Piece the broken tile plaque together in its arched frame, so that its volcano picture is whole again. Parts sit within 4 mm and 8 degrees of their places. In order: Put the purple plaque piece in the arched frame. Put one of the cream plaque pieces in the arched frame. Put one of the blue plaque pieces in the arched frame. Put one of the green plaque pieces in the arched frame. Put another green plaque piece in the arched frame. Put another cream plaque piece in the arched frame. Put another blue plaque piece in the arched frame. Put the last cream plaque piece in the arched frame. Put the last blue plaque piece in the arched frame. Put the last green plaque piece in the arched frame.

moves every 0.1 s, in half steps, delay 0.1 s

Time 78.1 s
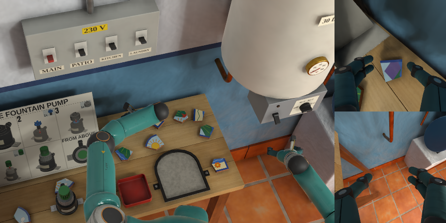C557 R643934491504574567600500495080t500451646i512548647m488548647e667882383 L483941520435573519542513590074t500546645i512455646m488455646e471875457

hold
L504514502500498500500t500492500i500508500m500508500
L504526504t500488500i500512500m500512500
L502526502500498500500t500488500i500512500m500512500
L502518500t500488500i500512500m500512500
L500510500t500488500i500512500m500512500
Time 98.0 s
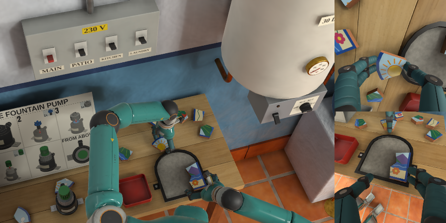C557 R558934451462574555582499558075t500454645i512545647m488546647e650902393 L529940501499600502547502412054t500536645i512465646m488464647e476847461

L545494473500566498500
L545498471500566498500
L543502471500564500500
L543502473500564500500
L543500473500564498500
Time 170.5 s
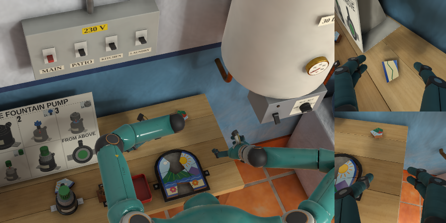C557 R586934492465574557585500552074t500454645i512545646m488545647e673865440 L495935504434573519543516589103t500561646i512440647m488441647e479868451

L498492496494546487500t500495500i500511500m500511500
L498492496492550486500t500494499i500511498m500511498
L497496498493550489500t500493500i500512494m500511494
L497498498492550490500t500492500i500512489m500512489
L498496499490550489500t500491499i500513486m500513486
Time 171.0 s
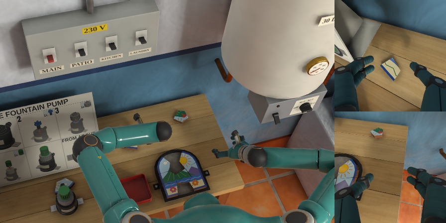C557 R586934492465574557585500552074t500454645i512545646m488545647e674865440 L495934504456581540579514560076t500552646i512459643m488459643e462861446

L496496500487550490500t500491495i500509489m500509489e447488465
L496498500488550493500t500491492i500503494m500503494
L497498501488550493500t500491489i500502498m500501498
L497500501487550494500t500489490m500501499
L497500501487552494500t500493499i500503499m500503499
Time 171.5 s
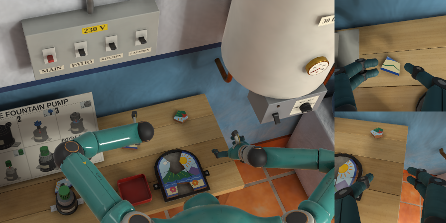C557 R586934492465574557585500552074t500454645i512545646m488545647e673865440 L495933504483588545598512514051t500537636i512469631m488469631e449856437

L497500501486550496500t500504504i500501500m500501500
L497498501485550498500t500502500
L499498502486552501500t500498493i500499500
L499500502487552502500t500497496i500501500m500501500
L499500502487552502500t500495497i500503499m500504499
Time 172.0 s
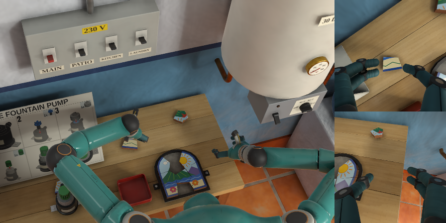C557 R586934492465574557585500552074t500454645i512545646m488545647e673865440 L495933504504593535593509465045t500533632i512471631m488471631e444853433

L499500502486552503500t500500499i500501500m500501500
L502502501487552506500t500497497i500502499m500502499
L502502501489552507500t500500498i500498500m500497500e517498515
L499502502489552507500
L499504502490550508500i500498501
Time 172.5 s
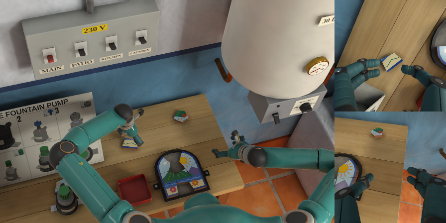C557 R586934492465574557585499552074t500454645i512545646m488545647e673865440 L495933504513597519565506425041t500530629i512472630m488472630e446852434

L500508500491550511500
L502508501491552511500
L501508503493552512500
L502510501494550513500
L502514501497548512500
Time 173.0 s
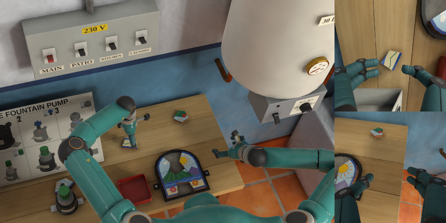C557 R586934492465574557585500552074t500454645i512545646m488545647e673865440 L495936504508600505522504402044t500531629i512470631m488470630e452855440

L500520500498544511500
L500526500498536511500
L501528498499524506500
L500526500501512503500
L500516500
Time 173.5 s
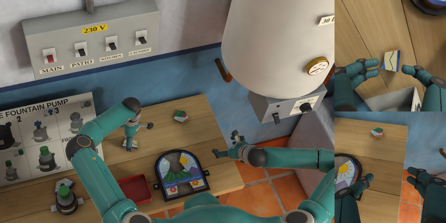C557 R586934492465574557585500552074t500454645i512545646m488545647e673865440 L495942504501600502489502401044t500531629i512470631m488470630e457858443

hold
hold
L500500500
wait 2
L498506499497502501500
L499514497497504501500
L499520497
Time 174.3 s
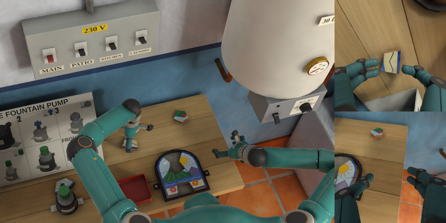C557 R586934492465574557585500552074t500454645i512545646m488545647e673865440 L495944504500600501487501401044t500531629i512470631m488470630e458859443

L498520499
L500516500
L500512500
hold
hold
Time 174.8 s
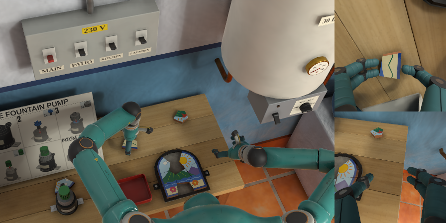C557 R586934492465574557585500552074t500454645i512545646m488545647e673865440 L495948504500600501486501401044t500531629i512470631m488470630e459862444

hold
Lt500490500i500509500m500508501
Lt500487500i500512500m500511501
Lt500488500i500512500m500512500
Lt500500498i500499499m500502498
Lt500496495i500502496m500505496
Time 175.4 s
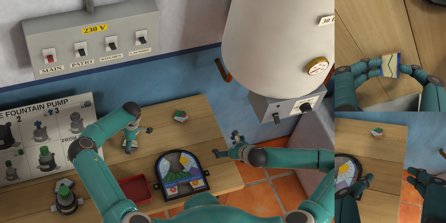C557 R586934492465574557585500552074t500454645i512545646m488545647e673865440 L495948504500600501486501401034t500527632i512477632m488474633e459862443

Lt500491494i500505496m500508495
Lt500490495i500506497
Lt500489495i500507498m500510497
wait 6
L500500500
L500496500
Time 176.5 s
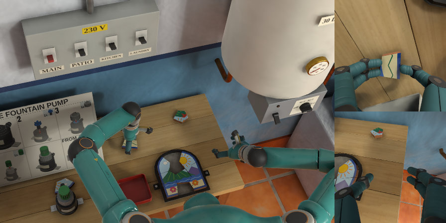C557 R586934492465574557585500552074t500454645i512545646m488545647e673865440 L495948504500600501486501401035t500527630i512476630m488474631e459862443

L500488500
L504478498
L520470482500498500500
L541466464500492500500
L562472445500486500500e497470501
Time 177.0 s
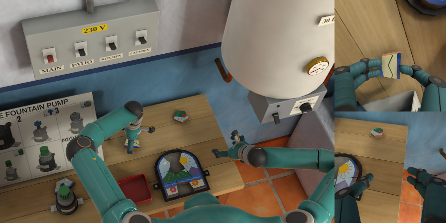C557 R586934492465574557585500552074t500454645i512545646m488545647e673865440 L498943501500600501488501401035t500527629i512476630m488474631e458859443

L579482429499484502500
L588488423499482502500
L589492421500480500500
L589496421500480500500
L590498419500480500500
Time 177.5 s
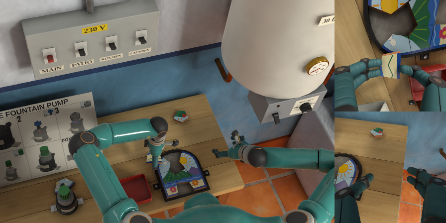C557 R586934492465574557585500552074t500454645i512545646m488545647e673865440 L521939481500600502505502400035t500527629i512476630m488474631e460854445

L589500421498482499500
L585504423498482499500
L574506433500482500500
L562508445500486500500
L541510464498492499500
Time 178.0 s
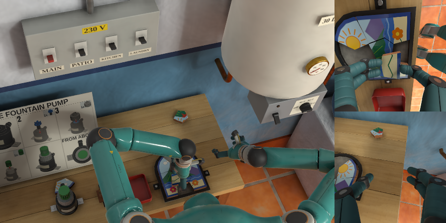C557 R586934492465574557585500552074t500454645i512545646m488545647e673865440 L544940461499600502521502402035t500527629i512476630m488474631e473857451

L520512482498496499500
L507510493
L501504498
hold
hold
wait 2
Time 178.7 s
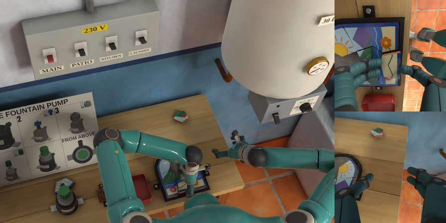C557 R586934492465574557585500552074t500454645i512545646m488545647e673865440 L548942457500600501524501403035t500527629i512476630m488474631e478860452

hold
L500502500
L500508500
L499510502
L501510503
L502510501
L500510500
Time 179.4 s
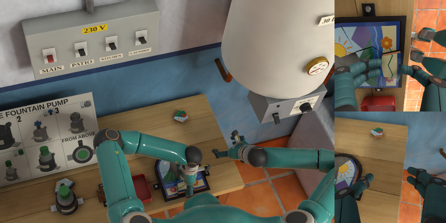C557 R586934492465574557585500552074t500454645i512545646m488545647e673865440 L548944457500600501524501403035t500527629i512476630m488474631e478861452

L500510500
L500510500
L500508500
L500504500
hold
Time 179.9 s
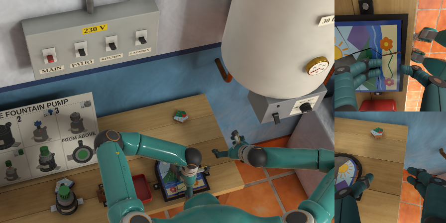C557 R586934492465574557585500552074t500454645i512545646m488545647e673865440 L548947457500600501524501403035t500527629i512476630m488474631e478863452

hold
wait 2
R501490498t500497500i500503500m500503500 Lt500493497i500504499m500507498
R506480494500498500500 Lt500499500i500501500m500501500
R524476480500494500500 L500498500t500501500i500499500m500499500
R546476463500488500500 L500496500t500503500i500497500m500497500
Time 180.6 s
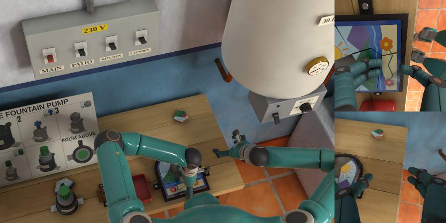C557 R587931491465574557585500553079t500451645i512547646m488547647e674863439 L548947457500600501524501403035t500527630i512476631m488474631e478863452

R567484445498482499500 L501486498e502484504
R581494433497480501500 L501472498t500501500i500497500m500499500
R585502430499478502500 L500448500i500498500
R583506431500478500500 L498422503502500497500m500501500
R570514440498480499500 L494400506504500490500
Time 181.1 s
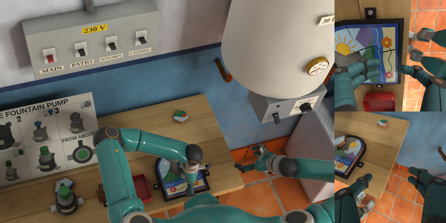C557 R607928474455574550574500567080t500451645i512548646m488548647e691851419 L548938457500600501524501403040t500529629i512473631m488471631e478858453

R554524454498486499500 L490392505504500482500
R533526473500492500500 L486404510506498468500
R512524491500496500500 L483430513508498456500
R501514498 L479466515512498446500
L478490517512498442500
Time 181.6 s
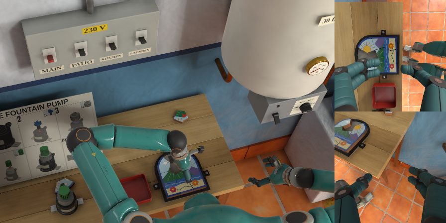C557 R617934466451574545567500574080t500451645i512548646m488548647e696846406 L546914460529595509525501403039t500529630i512473631m488472631e459846444

L480500513512498446500e408532420
L484502511511498455500
L490506508507500469500
L495510504503500483500
L498506503
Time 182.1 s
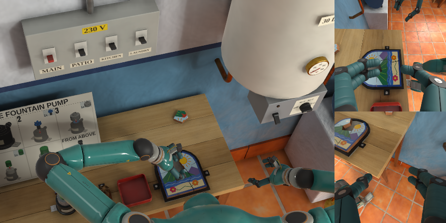C557 R617934466451574545568500574080t500451645i512548646m488548647e696846406 L542914463563575518526500404039t500529630i512473631m488472631e437854425

hold
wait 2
B500501501
B501504504
B501509508
B501513513
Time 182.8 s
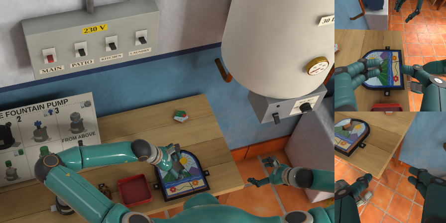C557 R616934466451574545567500574080t500451645i512548646m488548647e695846407 L541914463564575518527500404039t500529630i512473631m488472631e436855424

B502518517
B503522521
R499500502 B503525524
B503528527
B503531529
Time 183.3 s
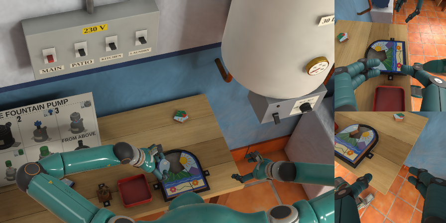C557 R599934470448574541562500579080t500451645i512548646m488548647e682846417 L524914463563575523534500406039t500529630i512473631m488472631e422855416

B503533531
B504535533
B504536535
B503537535
B503537535
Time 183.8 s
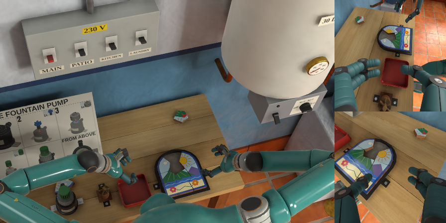C557 R567934475443574535552500586080t500451645i512548646m488548647e656846432 L494914458560574530545500411039t500529630i512473631m488472631e399855398

B504536535
B504534533
B503533532
B503532530
B503529527
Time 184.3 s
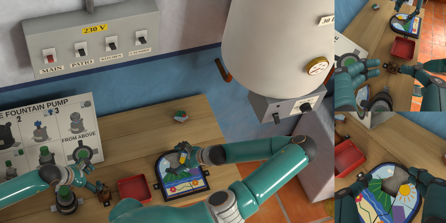C557 R534934475439575527540500592080t500451645i512548646m488548647e628846445 L463914449555574538556500417039t500529630i512473631m488472631e377855377

B503525524
B502522521
B502518517
B502514513
B501509509
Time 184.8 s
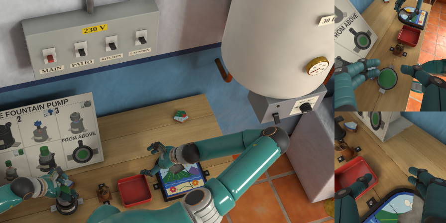C557 R511934473437574521532500595080t500451645i512548646m488548647e607846451 L443914440552574543564500423039t500529630i512473631m488472631e363855361

B501504505
hold
hold
hold
hold
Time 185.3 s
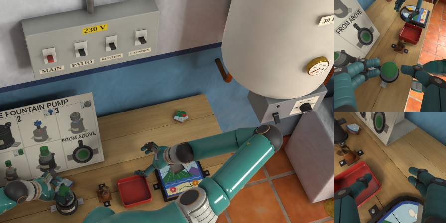C557 R507934472436574520530500595080t500451645i512548646m488548647e603846452 L440914438551574543565500424039t500529630i512473631m488472631e361855358

E498500
E483501
E456501
E422501
E392500
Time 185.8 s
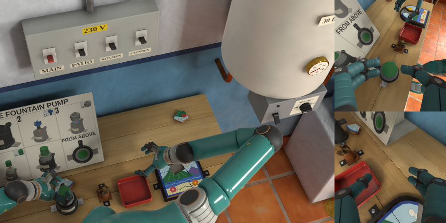C557 R507934472436574520530500595080t500451645i512548646m488548647e603846452 L439914438551574543565500424039t500529630i512473631m488472631e361855358

E372500
E364500
E370500
E390501
E422501
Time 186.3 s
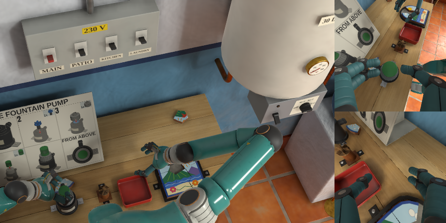C557 R507934472436574520530500595080t500451645i512548646m488548647e603846452 L439914438551574543565500424039t500529630i512473631m488472631e361855358

hold
hold
hold
hold
hold
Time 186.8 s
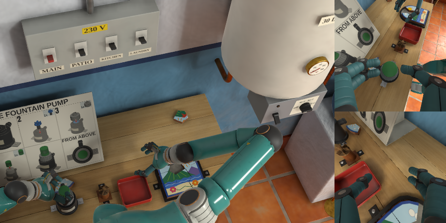C557 R507934472436574520530500595080t500451645i512548646m488548647e603846452 L439914438551574543565500424039t500529630i512473631m488472631e361855358

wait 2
R498488500t500508500i500493500m500493500
R490476498500496500500t500513500i500487500m500488500
R466470494502482498500m500488500
R436470491504468498500t500502500i500497500m500498500
R408476487504456496500t500506499i500494499m500494499
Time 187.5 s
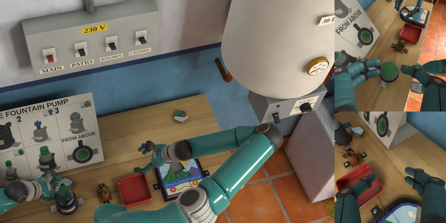C557 R503930472435574517524499597060t500461645i512538646m488539647e602844453 L440914438551574543565500424039t500529630i512473631m488472631e361855358

R392482483506448496500t500502500i500499500m500498500e395472573
R396490485506450498500t500507499i500494500m500494499e387464565
R408494487506454498500t500502500i500499500m500499500e398482549
R410498487506454500500t500499500i500500501e418518539
R398504483504450500500e416554539
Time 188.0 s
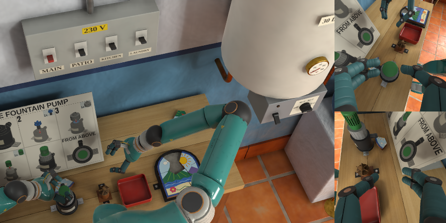C557 R477926468435575493481493598050t500467645i512533646m488534646e576838469 L439914438551574544565500424039t500529630i512473631m488472631e361855358

R388510481504446500500t500498501e404572535
R384522481506444502500e392580525
R398536481506450504500e394578513
R424552485504462504500e412572501
R454558492502478504500
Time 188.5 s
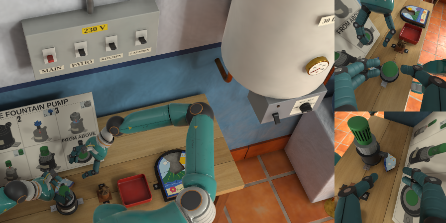C557 R448931463444576467437488577053t500464646i512535647m488534646e549857477 L439914438551574543565500424039t500529630i512473631m488472631e361855358

R478544498502490502500
R494528500
R500512502
hold
hold
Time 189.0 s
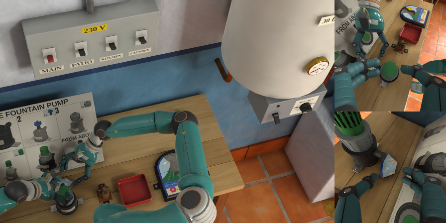C557 R442941461447576461430486570053t500464646i512535647m488534646e540867476 L439914438551574543565500424039t500529630i512473631m488472631e361855358

hold
R500500500
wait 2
R498504494500502500500 L494492492
R496510488 L488482484
R492514484502502502500 L484470474
R488516484 L478462466
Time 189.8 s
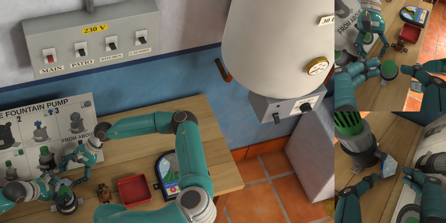C557 R441942460447576462430486570053t500464646i512535647m488534646e540867476 L438912437551574544565500424039t500529630i512473631m488472631e360853356

R486516484500502500500 L476458462
R484514486 L476460462
R484510488 L480466468
R486508490 L484474476
R490504494 L490484486
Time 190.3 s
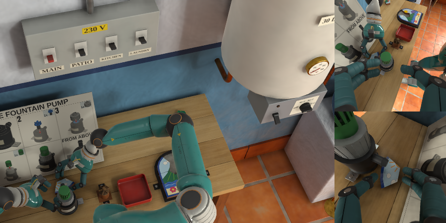C557 R437946456446575463431485571053t500464646i512535647m488534646e536869475 L432902427551574544565500424039t500529630i512473631m488472631e360844341

R492502496 L496492494
hold
hold
hold
R500500498t500509500i500491500m500492501
R498500498t500512500i500488500m500488501
